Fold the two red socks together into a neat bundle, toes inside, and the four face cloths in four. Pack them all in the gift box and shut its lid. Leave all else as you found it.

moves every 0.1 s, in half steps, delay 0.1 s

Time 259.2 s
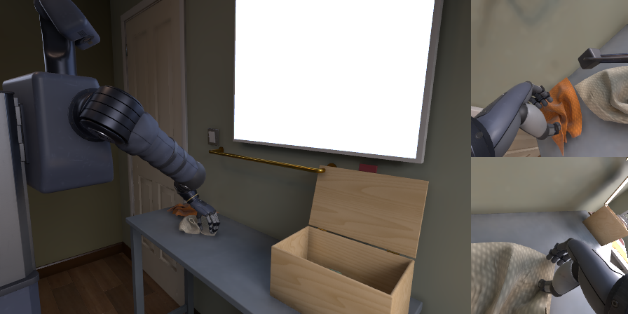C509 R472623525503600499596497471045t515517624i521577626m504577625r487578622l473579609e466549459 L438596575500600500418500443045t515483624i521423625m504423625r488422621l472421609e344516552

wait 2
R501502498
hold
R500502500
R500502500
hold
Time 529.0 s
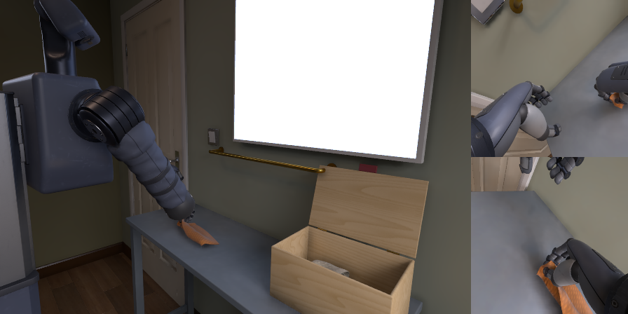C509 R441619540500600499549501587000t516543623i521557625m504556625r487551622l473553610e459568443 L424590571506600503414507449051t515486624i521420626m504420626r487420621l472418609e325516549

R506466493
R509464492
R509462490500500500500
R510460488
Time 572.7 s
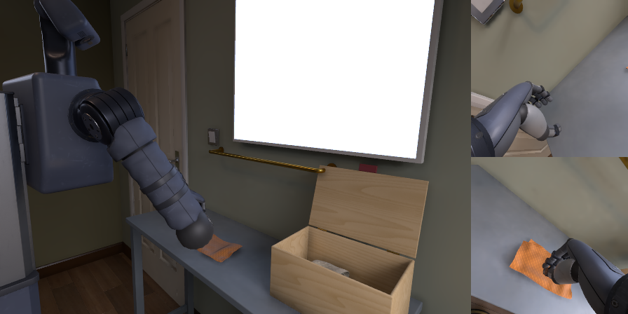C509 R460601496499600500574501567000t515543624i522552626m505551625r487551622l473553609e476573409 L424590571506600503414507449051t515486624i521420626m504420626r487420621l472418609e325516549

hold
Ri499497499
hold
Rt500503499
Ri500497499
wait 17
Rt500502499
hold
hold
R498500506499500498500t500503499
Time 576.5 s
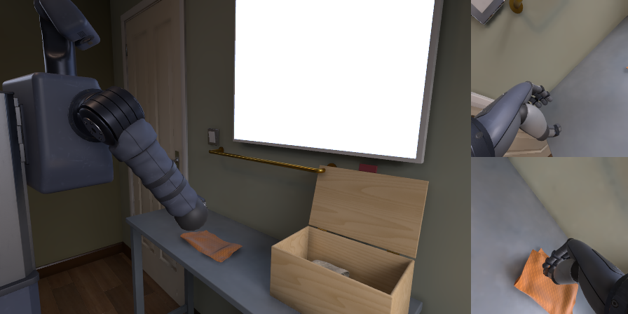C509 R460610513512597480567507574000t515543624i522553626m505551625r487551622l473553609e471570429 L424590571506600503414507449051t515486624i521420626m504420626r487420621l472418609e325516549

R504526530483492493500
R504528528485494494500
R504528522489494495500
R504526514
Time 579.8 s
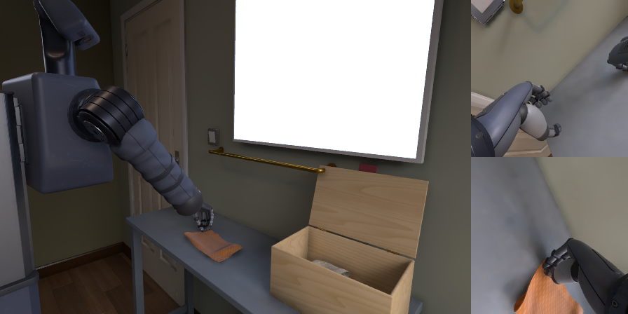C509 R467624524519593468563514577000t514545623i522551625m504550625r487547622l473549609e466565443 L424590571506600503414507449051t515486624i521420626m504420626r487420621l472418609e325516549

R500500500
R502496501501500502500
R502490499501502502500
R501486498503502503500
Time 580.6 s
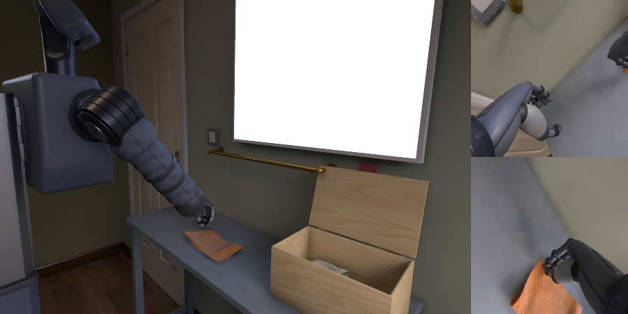C509 R467619524513595470563515576000t514545623i522552625m504550625r487547622l473549609e468565442 L424590571506600503414507449051t515486624i521420626m504420626r487420621l472418609e325516549

R497484495504504507500t501501499i499497499m499500500
R496486493504506507500i499497499
R493488489504506507500
R490490485505506510500t501502499
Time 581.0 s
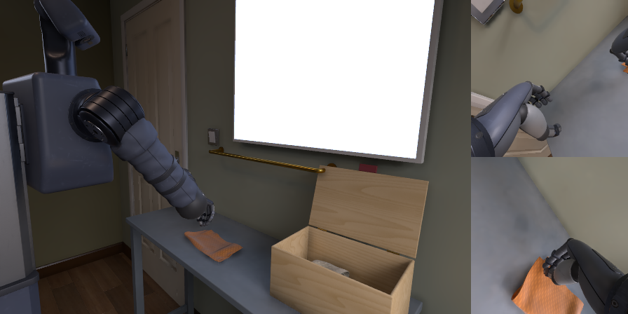C509 R466616522506596473566516574000t514543623i521552626m503551625r487551622l473553609e469566439 L424590571506600503414507449051t515486624i521420626m504420626r487420621l472418609e325516549

R487490481505508512500i500498499m501499500
R483492478505510512500
R482492476507512512500
R481494473507510512500
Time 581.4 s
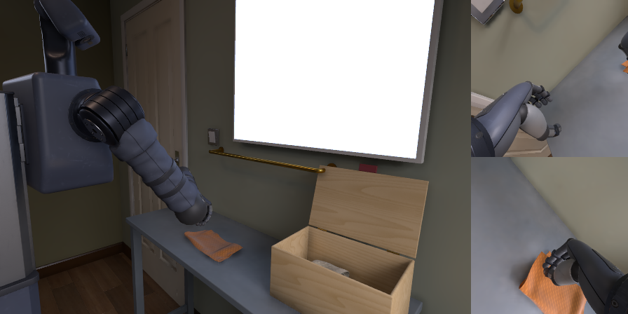C509 R462614518495598478570519569000t514543623i522552625m504550625r487551622l473553609e469569433 L424590571506600503414506449051t515486624i521420626m504420626r487420621l472418609e325516549

R480496475505510512500
R482500478505510510500
R482504478506508508500
R482508478506508508500
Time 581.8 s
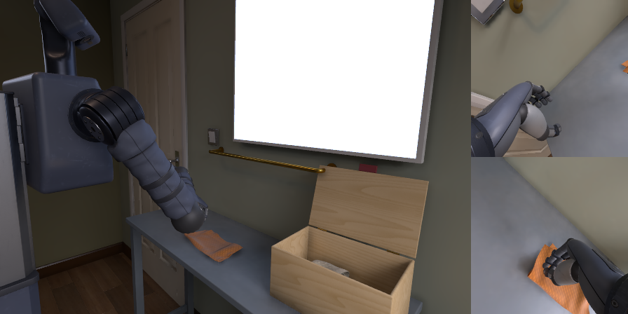C509 R457614513486598484573521565000t514543623i522552625m504550625r487551622l473553609e468573427 L424590571506600503414506449051t515486624i521420626m504420626r487420621l472418609e325516549

R483514480504508507500e497510476
R486516483505506506500
R491516489503504505500
R495516494503502503500
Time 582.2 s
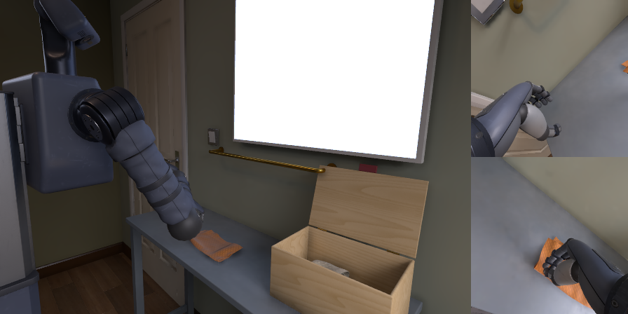C509 R454616509481597488575522563000t514543623i522552625m504550625r487551622l473553609e467575423 L424590571506600503414507449051t515486624i521420626m504420626r487420621l472418609e325516549

R498518499
R500518500501500502500
R500518500
R502516501r500496500l500498500
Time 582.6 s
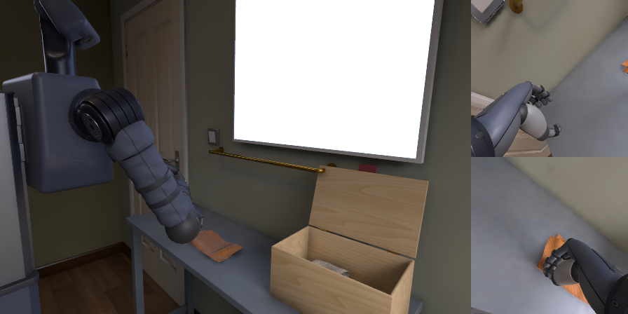C509 R453620509479597489575523563000t514543623i522552625m504550625r487551622l473553609e466576421 L424590571506600503414507449051t515486624i521420626m504420626r487420621l472418609e325516549

R502510501t501508498i499495499m500498499l500496500
R502506501t502513495i499492497m500497498
R504504501t502514496i499491497
R507502504
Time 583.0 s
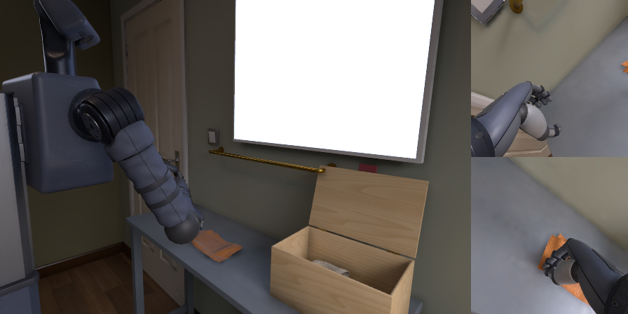C509 R454622509479597489575523563000t514544623i521552626m504549624r487547622l472549609e466576420 L424590571506600503414507449051t515486624i521420626m504420626r487420621l472418609e325516549

R509502505
R508502507
R510502507
R510500507t502511495
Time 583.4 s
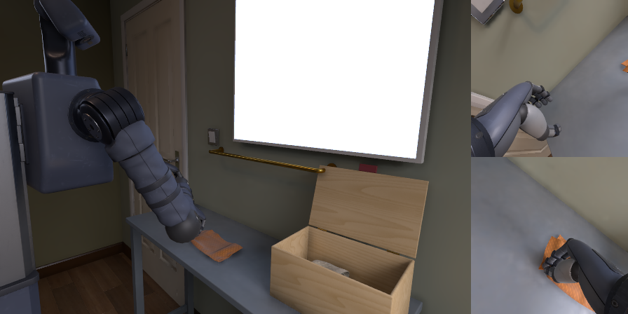C509 R456622511479597489575523563000t515546624i522553626m504549624r487547622l472549609e467576421 L424590571506600503414507449051t515486624i521420626m504420626r487420621l472418609e325516549

R509500505
R507500506
R507500506
R507500504
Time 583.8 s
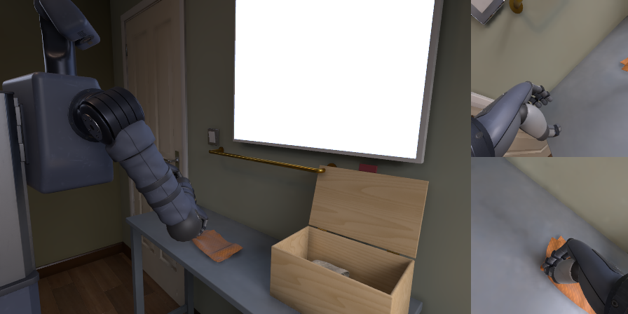C509 R457623512479597489575523562000t514547623i522553626m504549624r487547622l472549609e467575422 L424590571506600503414507449051t515486624i521420626m504420626r487420621l472418609e325516549

R507500504
R507500504
R505500504
R505500504
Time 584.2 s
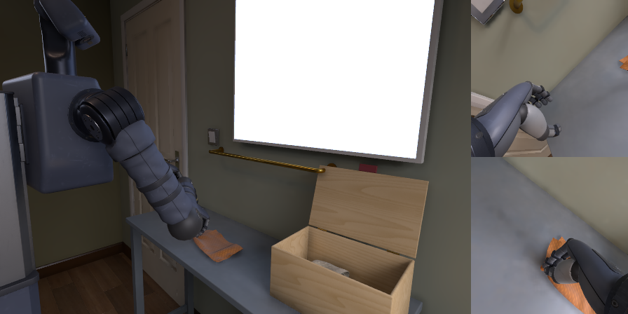C509 R459623513479597489575523563000t514547623i522553626m504549624r487547622l472549609e467574423 L424590571506600503414507449051t515486624i521420626m504420626r487420621l472418609e325516549

R505500504
hold
hold
hold
R501498498502502501500
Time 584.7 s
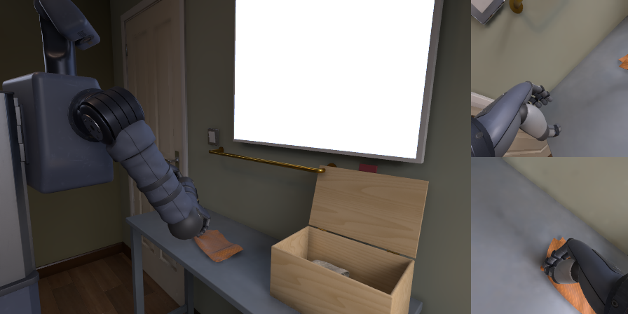C509 R460623514479597489575523563000t514547623i522553626m504549624r487547622l472549609e468574423 L424590571506600503414507449051t515486624i521420626m504420626r487420621l472418609e325516549

R501496498504504501500
R502496499503504503500
R502496499503504503500
R501496498503504503500
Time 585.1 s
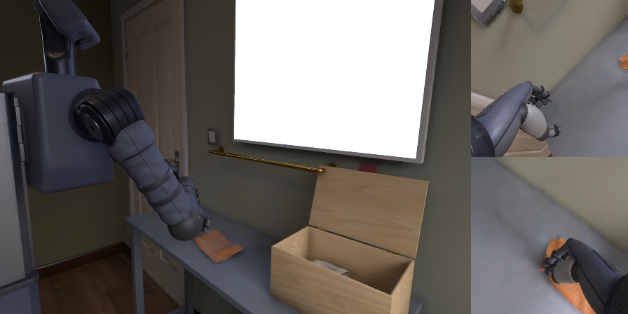C509 R460622513477597492576523561000t515547623i522553626m504549624r487547622l472549609e468575422 L424590571506600503414507449051t515486624i521420626m504420626r487420621l472418609e325516549

R502496501504504501500
R504498501504504501500
R504500501
R506500502500502500500
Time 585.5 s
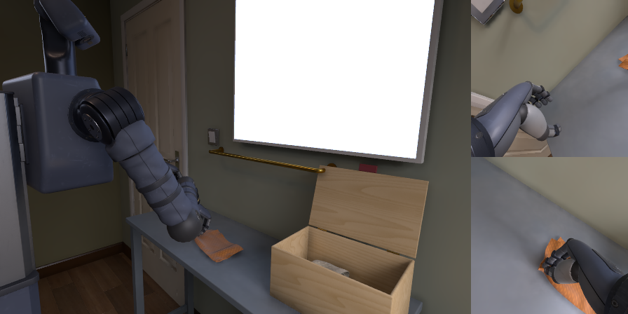C509 R460621514476597495577522559000t515547623i522553626m504549624r487547622l472549609e468575421 L424590571506600503414507449051t515486624i521420626m504420626r487420621l472418609e325516549

R509498505
R511498505500502500500
R511500505
R509502505500502500500
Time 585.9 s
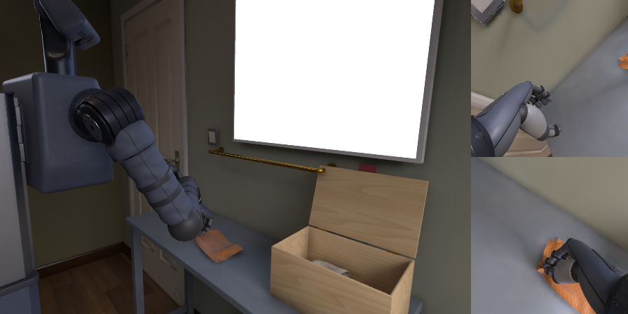C509 R462621515476597495578522558000t515547623i522553626m504549624r487547622l472549609e468575422 L424590571506600503414507449051t515486624i521420626m504420626r487420621l472418609e325516549

R508500502
R508500502500502500500
R507500504
R507500504
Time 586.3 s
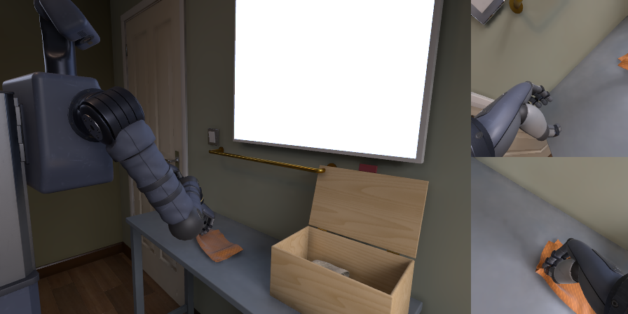C509 R464621515476597496579522557000t515547623i522553626m504549624r487547622l472549609e468574423 L424590571506600503414507449051t515486624i521420626m504420626r487420621l472418609e325516549

R508500502
R506500502500502500500
R505500504
hold
